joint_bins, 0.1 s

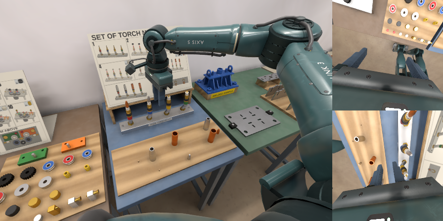R joints 105 37 -104 88 -78 86 133, 514 -187 991, 1 0 -100, 99 10 1, 28. L joints 5 107 12 124 113 -94 36, 314 364 1067, 0 0 -100, 0 -100 0, 110. Torso joints 378. Base. Head -24 41. Camera 106 -34 1314, 69 -31 -65, -41 -91 0

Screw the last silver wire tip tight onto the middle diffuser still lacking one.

126 136 128 143 123 127 96 64 128 128 128 128 128 128 128 255 128 128 128 128 128 128
